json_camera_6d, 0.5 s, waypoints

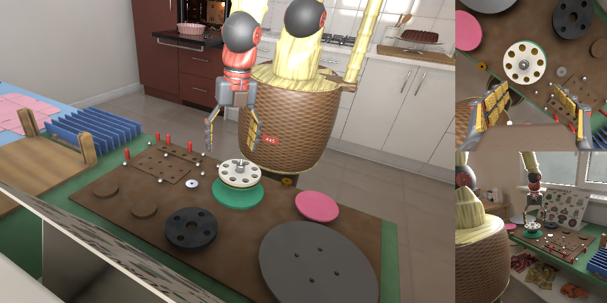R 9 -17 701, -7 85 52, -97 6 -24, 105. Camera 483, 7 -85 -53
{"arm": {"position": [0.009, -0.017, 0.701], "rotation": [0.237, 0.524, -0.818, -0.969, 0.063, -0.240], "gripper": 0.105}}

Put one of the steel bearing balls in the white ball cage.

{"arm": {"position": [-0.024, 0.004, 0.774], "rotation": [0.171, 0.530, -0.830, -0.983, 0.032, -0.182], "gripper": 0.037}}
